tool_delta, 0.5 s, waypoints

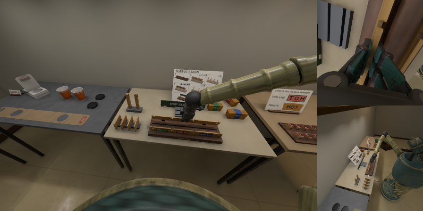R 180 546 481, 2 96 29, -12 29 -95, 8. Base. Camera 1444, 0 66 75, 100 0 0

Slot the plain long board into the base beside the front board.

R500524511503500500492 B500500500
